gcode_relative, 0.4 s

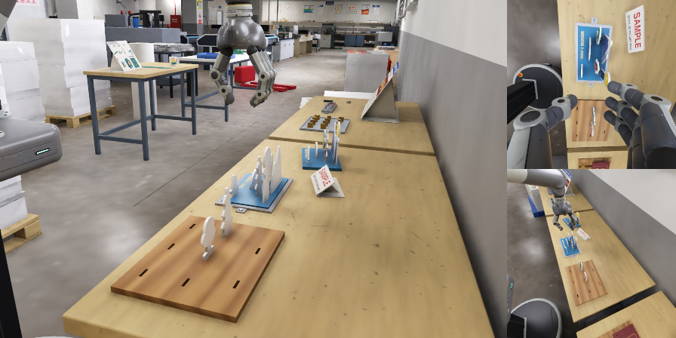R 519 380 277, 7 0 -100, 100 6 7, 49, tips 0 -37 175, 30 36 178, 0 35 178, -30 36 178. Camera 901 -547 439, -34 88 -33, 93 36 2

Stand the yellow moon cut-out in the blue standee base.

G91 G1 X-25.6 Y-1.9 Z12.5 A0.0 B0.0 C0.0 S49.0
